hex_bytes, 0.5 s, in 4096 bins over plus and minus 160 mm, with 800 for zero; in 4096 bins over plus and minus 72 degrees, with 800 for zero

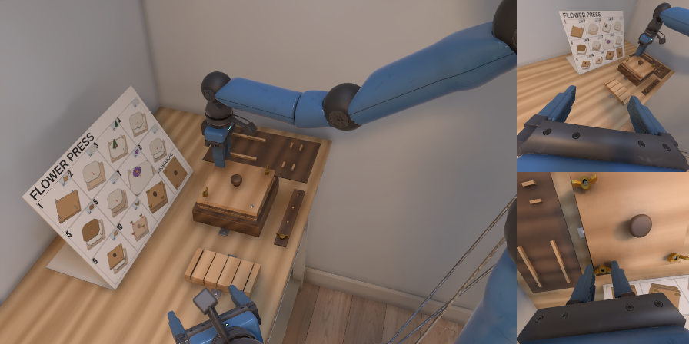R -100 856 948, 0 100 0, -30 0 -95, 31. L -88 684 397, -39 50 77, 89 0 45, 94. Base. Camera 1757, 0 69 72, 100 0 0

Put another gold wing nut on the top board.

7F57FE800803802800782800800800800800800000800800800
